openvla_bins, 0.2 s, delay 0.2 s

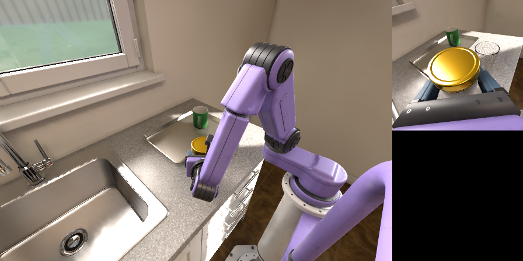R 24 82 584, 3 -20 98, 100 2 -3, 79. Camera 1441, 0 -80 -60

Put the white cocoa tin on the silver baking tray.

128 128 128 128 128 128 190
